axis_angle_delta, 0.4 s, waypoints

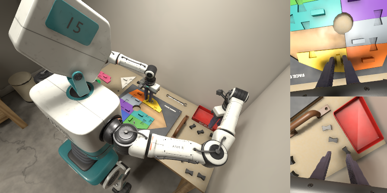R 486 -519 137, 0 0 -100, 75 -66 0, 44. L 473 -71 48, 1 0 -100, 0 100 0, 24. Base. Camera -118 -414 882, 55 34 -76, 58 -81 5

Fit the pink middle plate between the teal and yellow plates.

right position: 0.0 0.0 0.0; rotation: 0.27 -0.43 -0.86 0.5
left position: 0.1 5.0 4.0; rotation: 0.01 -0.01 1.00 10.8; gripper: 2.8
base: 0.0 0.0 0.0
